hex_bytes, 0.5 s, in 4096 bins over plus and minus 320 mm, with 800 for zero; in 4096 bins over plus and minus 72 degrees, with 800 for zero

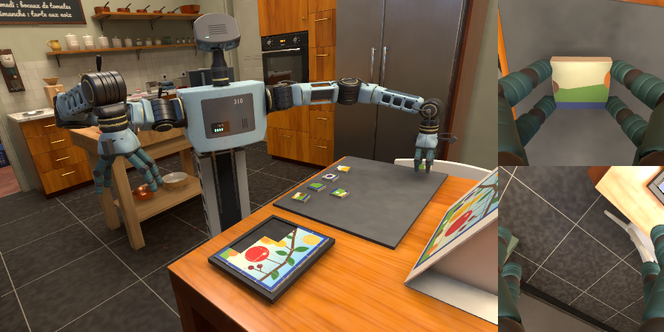R -306 265 626, 0 100 1, 100 0 -7, 112, tips 19 -66 131, 19 66 131, -19 66 131, -19 -66 131. L 635 466 1049, 1 100 0, -61 1 -79, 45, tips 19 30 130, 19 -31 131, -19 -30 131, -19 30 131. Base. Camera 526, -3 36 93, 100 9 0

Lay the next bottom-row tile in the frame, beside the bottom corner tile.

8008008008008008000008008008008008008008008008008008008006B0ACA7E57FB7F981FBBA800800800800800800800800800800800800800800800
